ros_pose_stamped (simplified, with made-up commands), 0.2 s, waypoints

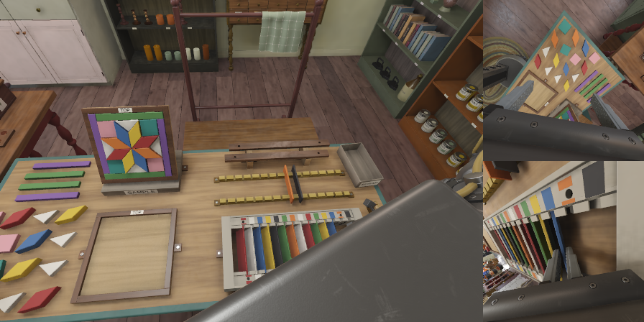R 208 -414 38, 22 53 -82, -32 -75 -58, 12. L 639 516 431, -2 -1 -100, 99 11 -2, 110. Camera 141 5 803, 52 -30 -80, -46 -89 3
right_pose: {position: {x: 0.2082, y: -0.4141, z: 0.0382}, orientation: {x: -0.935, y: 0.188, z: -0.060, w: 0.296}}
right_gripper: {position: 0.0118}
left_pose: {position: {x: 0.6391, y: 0.5155, z: 0.4307}, orientation: {x: -0.668, y: -0.744, z: 0.010, w: 0.003}}
left_gripper: {position: 0.1100}

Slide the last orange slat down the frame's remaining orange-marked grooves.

right_pose: {position: {x: 0.2091, y: -0.4278, z: 0.0574}, orientation: {x: -0.936, y: 0.187, z: -0.058, w: 0.293}}
left_pose: {position: {x: 0.6396, y: 0.5155, z: 0.4287}, orientation: {x: -0.661, y: -0.750, z: 0.009, w: 0.001}}
